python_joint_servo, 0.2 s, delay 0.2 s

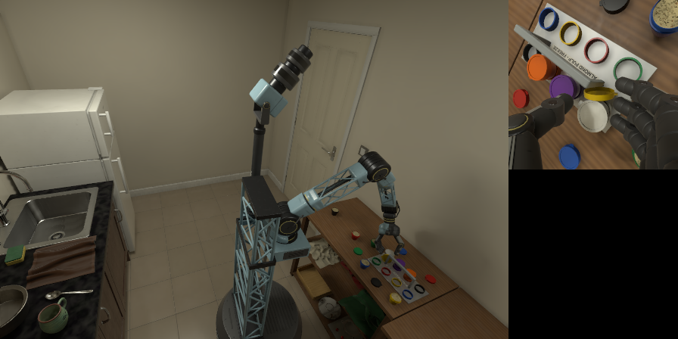R joints 8 47 13 98 -51 52 -86, 743 -111 92, -3 -47 -88, -60 71 -36, 56, tips 0 -41 176, 30 38 178, 0 39 178, -30 38 178. Torso joints 533. Base. Camera -406 -870 1261, 25 81 -53, 96 -25 7
arm.servo_j([0.139, 0.821, 0.230, 1.719, -0.897, 0.899, -1.507])
arm.gripper.move(0.056)
arm.move_thumb(0.000, -0.041, 0.176)
arm.move_index(0.030, 0.038, 0.178)
arm.move_middle(0.000, 0.039, 0.178)
arm.move_ring(-0.030, 0.038, 0.178)
torso.move(0.533)
base.move(0.000, 0.000, 0.000)

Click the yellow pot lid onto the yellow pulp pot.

arm.servo_j([0.129, 0.854, 0.211, 1.727, -0.921, 0.863, -1.474])
arm.move_thumb(0.000, -0.041, 0.175)
